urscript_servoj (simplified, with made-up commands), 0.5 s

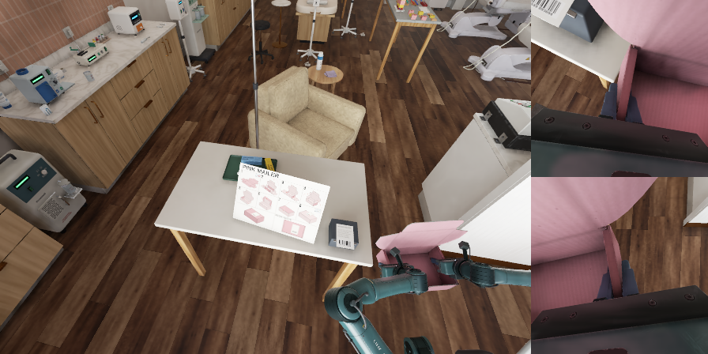R joints 91 43 -85 124 -119 90 -99, 470 -138 920, 55 -1 -84, -2 -100 0, 9. L joints 114 33 -110 121 -110 73 -89, 472 93 920, 55 -1 -83, -3 -100 -1, 9. Torso joints 287. Base. Camera 155 616 1929, 64 -6 -76, -10 -100 0
right: servoj([1.5918, 0.7561, -1.4790, 2.1656, -2.0735, 1.5640, -1.7301])
right: rq_move(233)
left: servoj([1.9894, 0.5717, -1.9114, 2.1061, -1.9220, 1.2709, -1.5575])
left: rq_move(233)
set_torso([0.287])
set_base([0.000, 0.000, 0.0000])

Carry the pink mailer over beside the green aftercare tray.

right: servoj([1.5927, 0.7545, -1.4793, 2.1640, -2.0715, 1.5663, -1.7315])
right: rq_move(238)
left: servoj([1.9900, 0.5705, -1.9120, 2.1066, -1.9236, 1.2724, -1.5575])
left: rq_move(238)
set_base([-0.031, 0.077, -0.1048])
